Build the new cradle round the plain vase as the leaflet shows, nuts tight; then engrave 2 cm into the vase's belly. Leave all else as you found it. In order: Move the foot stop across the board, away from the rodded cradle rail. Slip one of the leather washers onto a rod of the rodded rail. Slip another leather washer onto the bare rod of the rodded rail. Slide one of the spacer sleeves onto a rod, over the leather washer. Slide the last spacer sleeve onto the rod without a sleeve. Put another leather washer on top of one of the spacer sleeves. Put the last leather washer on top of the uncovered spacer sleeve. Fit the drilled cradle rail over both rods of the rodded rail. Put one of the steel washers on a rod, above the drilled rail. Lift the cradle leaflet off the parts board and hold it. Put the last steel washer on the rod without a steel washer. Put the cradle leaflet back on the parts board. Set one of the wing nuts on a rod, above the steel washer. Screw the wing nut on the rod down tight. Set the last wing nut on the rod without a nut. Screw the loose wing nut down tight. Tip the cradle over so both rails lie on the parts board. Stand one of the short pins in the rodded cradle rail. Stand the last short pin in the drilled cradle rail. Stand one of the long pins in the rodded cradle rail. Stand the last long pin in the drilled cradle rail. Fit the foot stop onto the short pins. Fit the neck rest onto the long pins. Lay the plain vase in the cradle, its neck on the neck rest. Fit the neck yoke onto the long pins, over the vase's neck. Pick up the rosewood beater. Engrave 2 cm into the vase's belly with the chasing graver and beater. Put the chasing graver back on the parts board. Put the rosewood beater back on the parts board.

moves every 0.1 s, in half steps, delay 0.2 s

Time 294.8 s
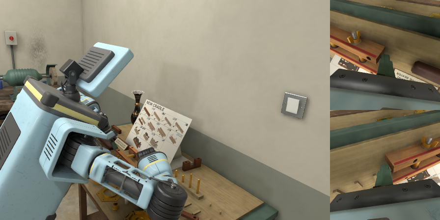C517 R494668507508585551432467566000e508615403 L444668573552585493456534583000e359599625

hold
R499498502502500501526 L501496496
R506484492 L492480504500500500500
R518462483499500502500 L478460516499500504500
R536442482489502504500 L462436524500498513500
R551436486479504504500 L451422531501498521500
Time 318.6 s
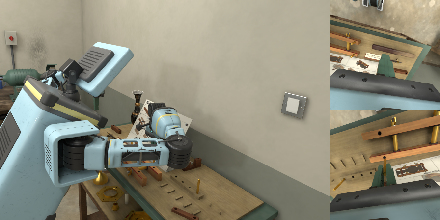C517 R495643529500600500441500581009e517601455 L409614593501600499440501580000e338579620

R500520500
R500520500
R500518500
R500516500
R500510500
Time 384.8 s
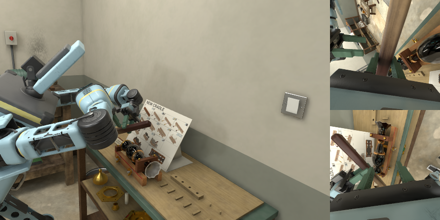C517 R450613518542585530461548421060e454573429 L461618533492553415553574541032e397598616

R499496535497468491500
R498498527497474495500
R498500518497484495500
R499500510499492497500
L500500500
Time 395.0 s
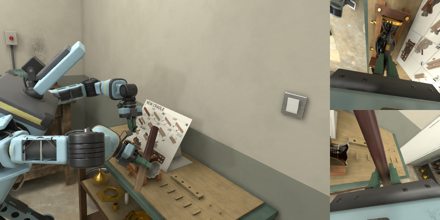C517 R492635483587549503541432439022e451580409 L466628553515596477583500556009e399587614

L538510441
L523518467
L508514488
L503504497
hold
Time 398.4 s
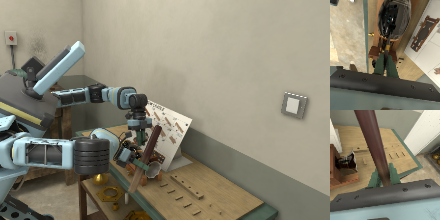C517 R490638487586550503529454416021e453586413 L479635534514597479583500556009e412589595

hold
L500498500497500497500
R494506506494496498500 L499496502494500494500
R464540541459474497500 L499498502493500496500
R436572570427456498500
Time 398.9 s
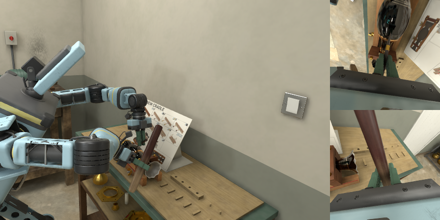C517 R490638487587550502529453417021e453586413 L479635534515596477583500556009e411590595

R449556555444468497500
R485512514485494500500
R525460462535520503500
R552422428571538502500
R541438444554530501500
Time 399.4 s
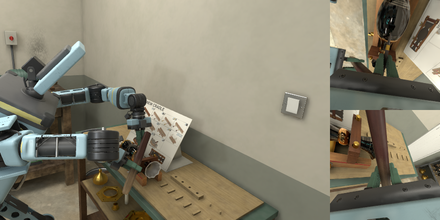C517 R481647496587549502541431441022e457587430 L479635535516596475583500556009e410590597

R515476480e489494467 L500500500
Re499494497
hold
hold
L500498500499500497500e496492505
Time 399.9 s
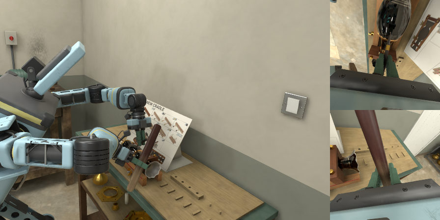C517 R488637487587549503529453417021e453586413 L479635535516595475583500556009e410591597

R494506506494498500500 L501498503497500497500
R463542543460478500500
R439574573429458498500 L500502500498500499500
R452556558444468497500
R487512515485492500500
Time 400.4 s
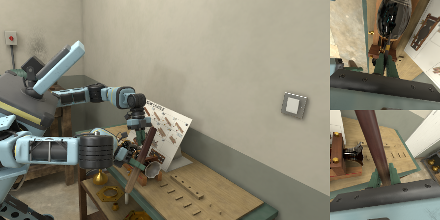C517 R481646495587549503540432438021e457586427 L479635534518595474583500556009e410590598

R525462462535518503500
R552424428570538503500
R541438444556530501500 L501500498
R515476480521512500500
hold
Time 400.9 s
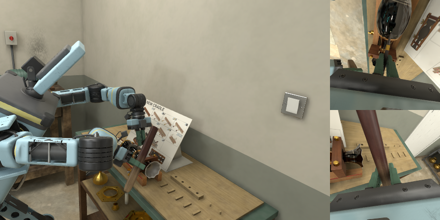C517 R486638488587550502530451418022e455587417 L479635534518595473583500556009e410590598

hold
L498500499498500499500
R494506506494496500500e503490511 L498500499497500497500
R467544544456474499500
R442576576425456497500
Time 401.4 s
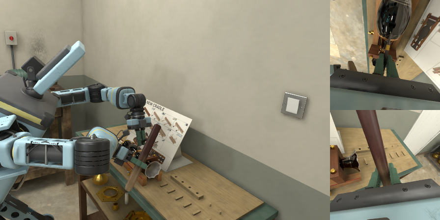C517 R487637487587550502529454416021e453587413 L479635534518594473583500556009e410590599

R455558557442468496500
R488514513485492500500
R525460462535518503500 L500498494498500499500
R552424428570538503500
R541440444554530501500 L501500498
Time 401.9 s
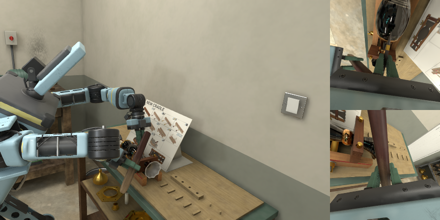C517 R480647497587549502541431441023e457586432 L479636535519594472583500556009e409591600

R515476480
R501496503503502499500
R499498502
R499500497500500500500
hold
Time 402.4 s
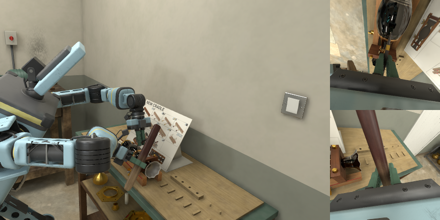C517 R486637488587549502529454416021e454586414 L479635535519594472583500556009e409591600

hold
R499498502 L500498500497500497500
R495506509494496500500 L500498500495500496500
R468540542458476499500 L498498499
R444572570427458500500e524496629 L498500499498500499500
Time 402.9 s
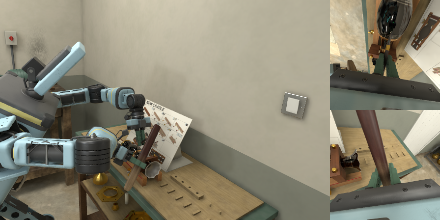C517 R486637488587549502529453417021e454586414 L479635534520593471583500556009e409591600

R455554555444468499500e516496602 L499500502498500499500
R487512515487492500500e501498523
R525466462535518503500e490496432 L502500494
R553424427568538503500 L502500492
R543434444554530501500
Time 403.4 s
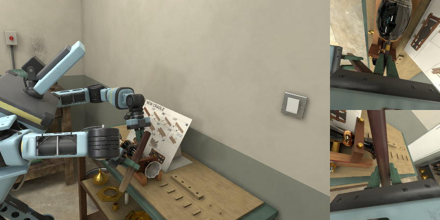C517 R479646497587550502541431441022e457586432 L478636535520593469583500556009e408592601

R513480479521512500500
hold
hold
L498498499495500496500
R494506505494496500500 L498496499490500493500
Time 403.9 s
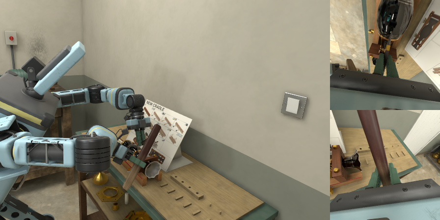C517 R486636488587550502529454416022e454585414 L479636534521593469583500556009e409592601

R468542542458474499500
R443574574425456497500
R455558557442468496500
R487514515487492500500
R524462464537518503500
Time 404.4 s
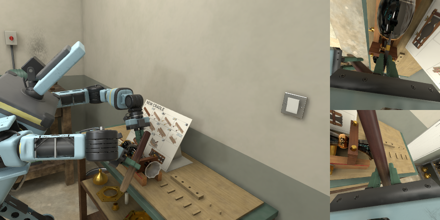C517 R478646498587549502542429444024e457586428 L479635535523591465583500556009e407593604

R550424428570538503500 L502500494
R542440442554530501500
R516476478
R501496503503502499500
hold
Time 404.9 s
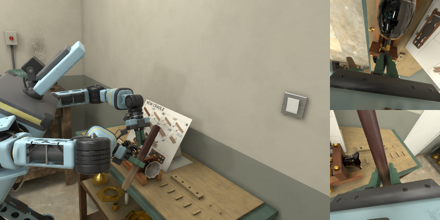C517 R485636488587550503529454416022e454586415 L479635534523591465583500556009e407594604

R500500500500500500500
hold
hold
L500500500498500499500
R494506506494496500500e502492513 L498500499497500497500
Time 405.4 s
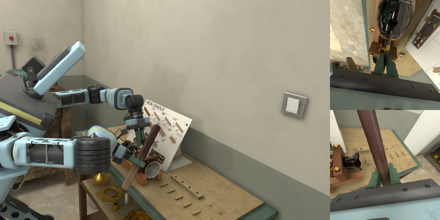C517 R485636488587549503529454416022e454586414 L479635534523591465583500556009e407594604

R466540540458476499500e516492574 L498500499497500497500
R443570572427458498500e523496631
R457556558444468499500
R489514513485494501500
R525460462535518503500
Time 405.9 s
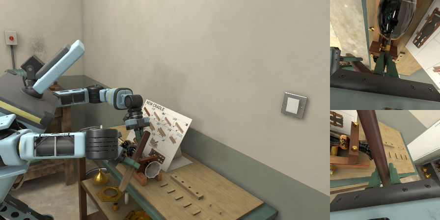C517 R478645498587549502541429443024e457585429 L479636535525590464583500556009e406593604

R550424428571538502500 L502498492
R541438444556530501500 L501500496
R515474480
R502494501
hold
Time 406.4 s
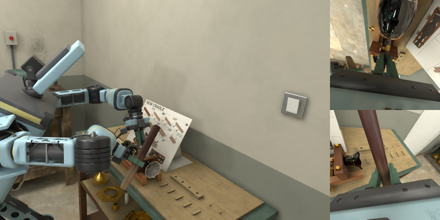C517 R484635488586550503529454416022e454585415 L479636533525590463583500555009e407594604

hold
L500498500497500497500
R495506509494498500500 L499496502493500496500
R469544545459478497500 L499496504493500496500
R449578576428458496500
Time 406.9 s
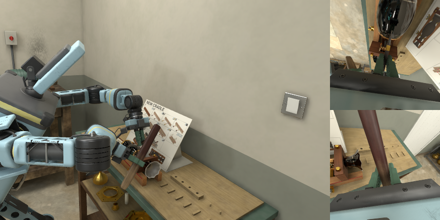C517 R485635488587550503530453417022e454585414 L479635534526589462583500556009e406594605

R460560559444468497500
R489514515485494500500
R525460462535518503500 L501500492500500500500
R550424428570538503500e477490375
R542440442554530502500 L502500494
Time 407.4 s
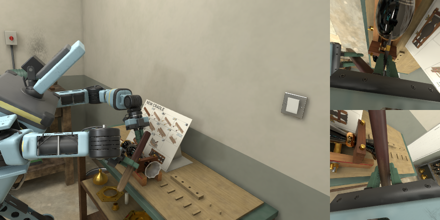C517 R478645499587549502540430441023e457586434 L479635535527588460583500556009e405595607

R515476480521512500500
hold
R499500502
hold
L497500501499500497500
